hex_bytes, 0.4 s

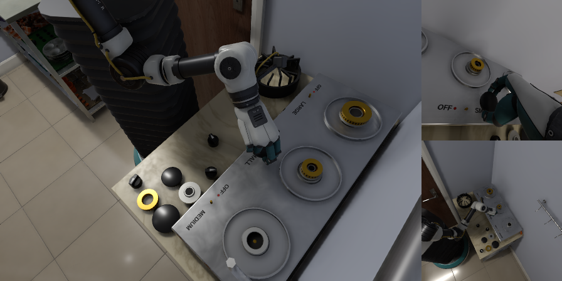R 76 554 318, 0 100 -1, 44 -1 -90, 44, tips 15 17 124, 24 76 126, 6 75 125, -10 42 56, -22 42 51. Base. Camera 683, -8 84 53, 100 9 0

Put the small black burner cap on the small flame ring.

AF4B5E7C97F8803975B1A800800800800800800800800800800800800800800800800800800
